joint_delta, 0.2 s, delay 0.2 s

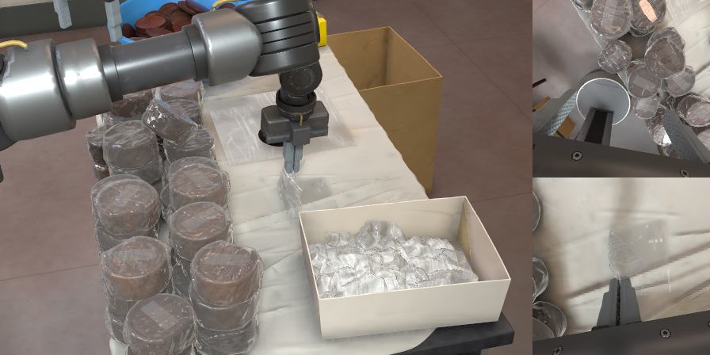R joints 98 44 -119 83 -62 12 -98, 574 -388 829, 4 10 -99, 74 -67 -4, 2. L joints 144 -14 -130 94 -29 48 -154, 454 -57 1079, 0 0 -100, 0 -100 0, 110. Torso joints 686. Camera -423 -1016 1617, 68 47 -57, 54 -84 -4

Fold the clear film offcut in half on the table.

R468465483376515566431499
